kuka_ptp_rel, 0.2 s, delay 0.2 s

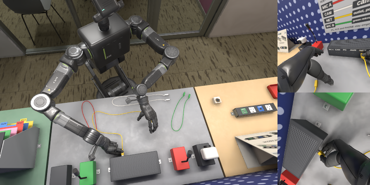R joints 89 63 -100 88 -87 39 -31, 611 -318 871, 67 67 -31, -4 -39 -92, 4, tips 18 44 121, 22 68 128, 2 59 122, -9 33 67, -19 34 61. L joints 90 9 -93 90 -151 66 -72, 582 -120 932, 29 -39 -87, -96 -11 -27, 96, tips 15 12 123, 21 -106 124, 4 -106 125, -13 -107 122, -28 -104 102. Torso joints 245. Base. Camera 734 -307 1851, -34 28 -90, 61 79 2

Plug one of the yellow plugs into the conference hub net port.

R: PTP_REL {A1 -0.08, A2 -0.27, A3 0.12, A4 -0.53, A5 0.34, A6 0.07, A7 -0.41}
R: GRIP(0.0)
L: PTP_REL {A1 -0.01, A2 -0.05, A3 -0.01, A4 -0.11, A5 0.02, A6 -0.05, A7 -0.04}
